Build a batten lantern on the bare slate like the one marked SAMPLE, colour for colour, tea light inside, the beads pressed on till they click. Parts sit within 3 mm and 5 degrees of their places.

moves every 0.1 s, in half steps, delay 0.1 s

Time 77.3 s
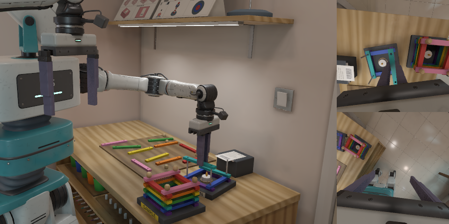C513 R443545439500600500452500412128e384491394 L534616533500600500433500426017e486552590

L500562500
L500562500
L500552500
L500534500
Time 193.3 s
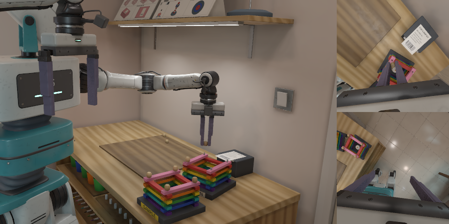C513 R443545439500600500452500412128e384491394 L540607561500600500600500495017e477551603

L504504393500512500500
L504508393500512500500
L504510400500512500500
L505512410498510499500
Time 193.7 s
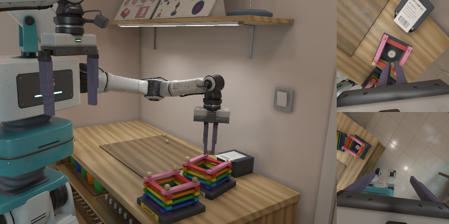C513 R443545439500600500452500412128e384491394 L541608535499600500599501484017e488557585

L503512432498508499500
L502510457498506499500
L502506478
L499502490
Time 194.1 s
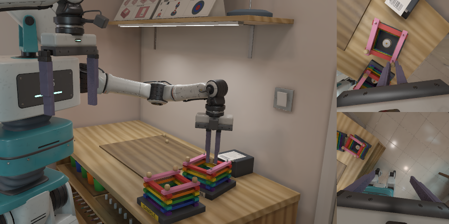C513 R443545439500600500452500412128e384491394 L541610525500600500598500480017e490558578

L499500497
hold
hold
L502508508502500501500
L502516515
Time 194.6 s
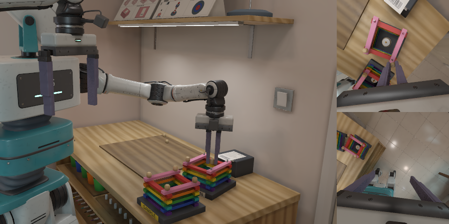C513 R443545439500600500452500412128e384491394 L541611524500600499598500480017e490558577

L502520513
L500520504
L500520500
L501518498
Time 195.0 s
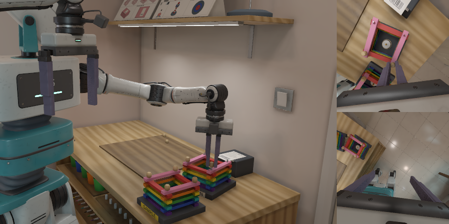C513 R443545439500600500452500412128e384491394 L542615526500600500598500480017e490560579

L500512500503500499500
hold
L500502500500500500500
hold
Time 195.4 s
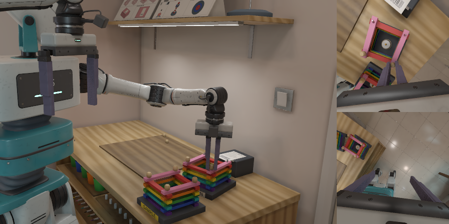C513 R442545439500600500452500412128e384491394 L542617526500600501598500480017e490560578

L500502500500500500510
L500502500500500500508
hold
hold
hold
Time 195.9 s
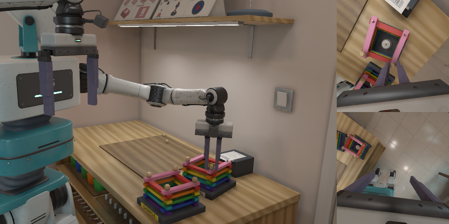C513 R443545439500600500452500412128e384491394 L542617526500600501598500480025e490560578

hold
L500498500
L500488500
L500478500
L500478500
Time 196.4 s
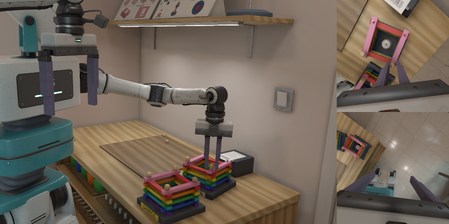C513 R443545439500600500452500412128e384491394 L542615526500600501598500480025e490560578

L500482500
L500490500
L500496500
hold
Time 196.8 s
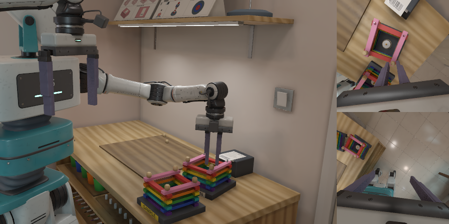C513 R443545439500600500452500412128e384491394 L542612526500600501598500480025e490558578

L500500500500500500475
hold
hold
hold
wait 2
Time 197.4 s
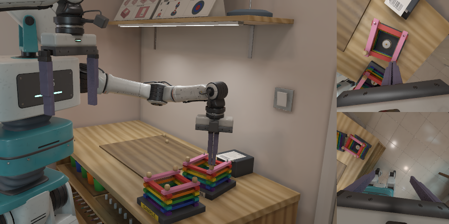C513 R443545439500600500452500412128e384491394 L542612526500600501598500480000e490558578

L500502500
L500508500
L500516500
L500520500
